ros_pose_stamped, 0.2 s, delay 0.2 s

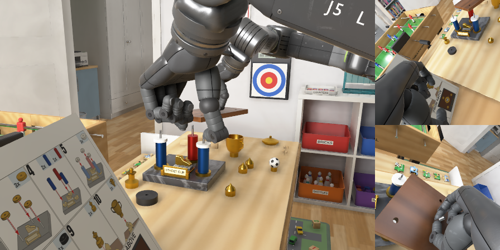R 490 -286 928, 0 0 -100, 58 -82 0, 0, tips 17 37 106, 19 53 108, 6 45 63, -10 43 56, -22 42 51. L 567 187 1000, -12 -7 -99, -50 86 0, 29, tips 16 -16 107, 16 -77 108, 6 -44 74, -10 -40 66, -21 -39 60. Base. Camera 596 604 1125, -4 -97 -25, -100 5 0
right_pose: {position: {x: 0.4899, y: -0.2865, z: 0.9281}, orientation: {x: -0.953, y: -0.304, z: -0.003, w: 0.000}}
right_gripper: {position: 0.0000}
right_thumb: {thumb_x: 0.0174, thumb_y: 0.0373, thumb_z: 0.1062}
right_index: {index_x: 0.0189, index_y: 0.0527, index_z: 0.1084}
right_middle: {middle_x: 0.0065, middle_y: 0.0446, middle_z: 0.0629}
right_ring: {ring_x: -0.0101, ring_y: 0.0432, ring_z: 0.0558}
right_little: {little_x: -0.0219, little_y: 0.0418, little_z: 0.0507}
left_pose: {position: {x: 0.5669, y: 0.1874, z: 1.0000}, orientation: {x: 0.261, y: -0.963, z: 0.018, w: 0.067}}
left_gripper: {position: 0.0288}
left_thumb: {thumb_x: 0.0159, thumb_y: -0.0164, thumb_z: 0.1070}
left_index: {index_x: 0.0160, index_y: -0.0769, index_z: 0.1078}
left_middle: {middle_x: 0.0063, middle_y: -0.0436, middle_z: 0.0739}
left_ring: {ring_x: -0.0097, ring_y: -0.0399, ring_z: 0.0661}
left_little: {little_x: -0.0211, little_y: -0.0388, little_z: 0.0595}
base: {forward: 0.0000, left: 0.0000, turn_left: 0.000}

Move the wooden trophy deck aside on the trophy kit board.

right_pose: {position: {x: 0.4962, y: -0.1780, z: 0.9199}, orientation: {x: -0.978, y: -0.207, z: -0.001, w: -0.002}}
right_thumb: {thumb_x: 0.0205, thumb_y: 0.0576, thumb_z: 0.0921}
right_index: {index_x: 0.0239, index_y: 0.0327, index_z: 0.0919}
right_middle: {middle_x: 0.0065, middle_y: 0.0439, middle_z: 0.0634}
right_ring: {ring_x: -0.0101, ring_y: 0.0429, ring_z: 0.0558}
right_little: {little_x: -0.0213, little_y: 0.0412, little_z: 0.0512}
left_pose: {position: {x: 0.5669, y: 0.1886, z: 0.9994}, orientation: {x: 0.261, y: -0.963, z: 0.018, w: 0.067}}
left_thumb: {thumb_x: 0.0160, thumb_y: -0.0165, thumb_z: 0.1070}
left_index: {index_x: 0.0159, index_y: -0.0771, index_z: 0.1078}
left_middle: {middle_x: 0.0063, middle_y: -0.0436, middle_z: 0.0740}
left_ring: {ring_x: -0.0097, ring_y: -0.0398, ring_z: 0.0661}
left_little: {little_x: -0.0209, little_y: -0.0387, little_z: 0.0596}
base: {forward: 0.0000, left: -0.0001, turn_left: 0.000}
